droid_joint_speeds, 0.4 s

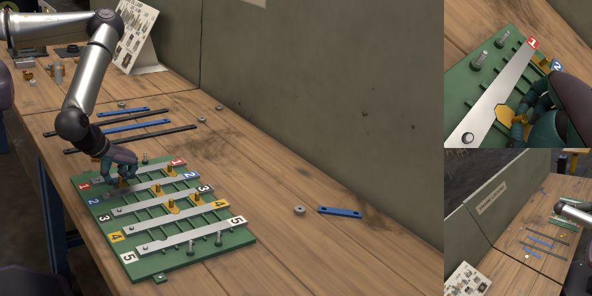R joints 12 89 -63 110 128 93 -137, 346 -310 22, 4 -1 -100, 99 12 4, 1, tips 17 34 106, 18 56 108, 7 45 63, -10 42 56, -22 41 51. Torso joints 774. Base. Camera -24 -1387 702, 47 76 -45, 86 -51 5

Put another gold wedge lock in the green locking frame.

[0.00, 0.00, 0.00, 0.00, 0.00, 0.00, 0.00, 0.95, -0.002, -0.019, 0.008, -0.004, 0.021, 0.008, 0.000, 0.000, 0.000, 0.000, 0.000, 0.000, 0.000, 0.000, 0.000, 0.000, 0.000, 0.000, 0.000]
